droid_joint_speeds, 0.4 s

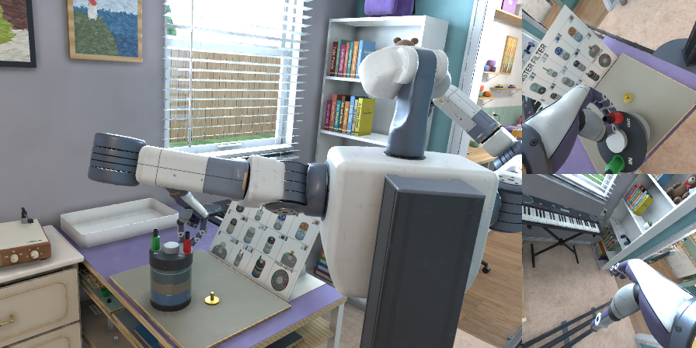R joints 94 35 -56 92 -116 103 -134, 606 -178 490, 0 0 -100, 100 0 0, 96, tips 15 -12 123, 21 106 124, 4 106 125, -13 107 122, -28 104 102. L joints 57 107 -71 114 113 -62 -61, 324 482 214, -12 23 -97, -46 85 26, 17, tips 14 -30 124, 24 -61 126, 6 -62 125, -9 -40 61, -20 -39 55. Torso joints 744. Camera -760 261 710, 97 2 -26, 4 -100 7

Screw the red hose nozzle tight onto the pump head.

[0.00, 0.00, 0.00, 0.00, 0.00, 0.00, 0.00, 0.00, 0.000, 0.000, 0.000, 0.000, 0.000, 0.000, 0.000, 0.000, 0.000, 0.000, 0.000, 0.000, 0.000, 0.000, 0.000, -0.01, -0.31, 0.16, -0.15, -0.05, -0.84, -1.65, 0.98, 0.000, 0.000, 0.000, 0.000, 0.000, 0.000, 0.000, 0.000, 0.000, -0.002, -0.002, -0.010, -0.003, -0.003, -0.006, 0.000]
